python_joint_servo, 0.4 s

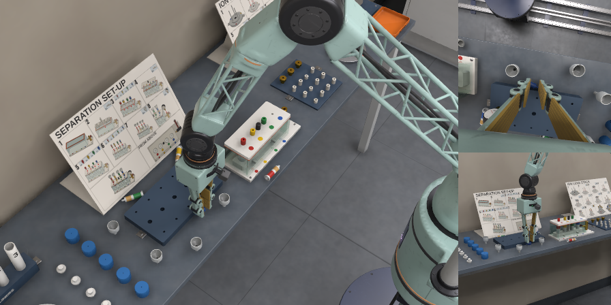R joints -29 44 113 -1 24 29, 652 344 48, 1 -1 -100, -3 100 -1, 24. Torso joints 160. Camera 30 1064 1492, 37 -50 -78, -80 -60 1
arm.servo_j([-0.509, 0.760, 1.969, -0.019, 0.411, 0.499])
arm.gripper.move(0.024)
torso.move(0.160)

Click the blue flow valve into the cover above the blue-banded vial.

arm.gripper.move(0.044)
